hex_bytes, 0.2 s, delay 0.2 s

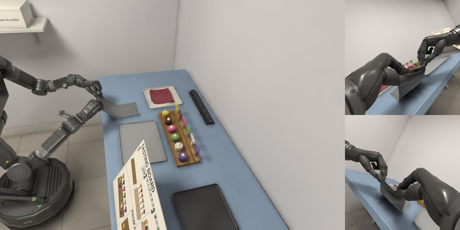R -365 839 1008, 30 60 74, 40 -78 47, 0, tips 15 40 125, 23 49 125, 7 49 126, -10 43 56, -22 42 51. L -392 840 1103, 65 60 -47, -59 79 18, 0, tips 15 -38 126, 25 -51 126, 6 -51 127, -10 -43 56, -22 -42 51. Base. Camera 1770, 5 66 75, 100 -7 0

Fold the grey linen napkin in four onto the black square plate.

8148D178785E846873FFF8008008008008008008008008008008008008008008008127267807A384378EFFD800800800800800800800800800800800800800800800800800800
